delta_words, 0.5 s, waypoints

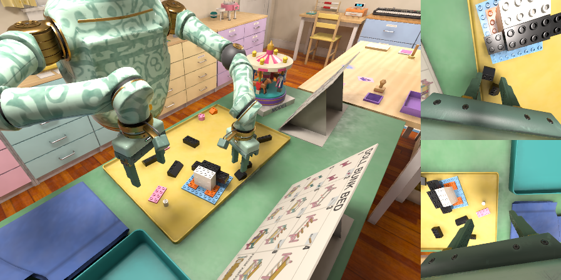R -157 401 392, 0 100 1, -51 1 -86, 79. L 88 532 544, -2 100 0, -50 -1 87, 39. Base. Camera 598, -1 62 78, 100 1 0

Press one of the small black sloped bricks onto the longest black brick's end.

R right 0 tipaway 0 L right 12 down 19 away 2 cw 4 tipright 1 B501500500
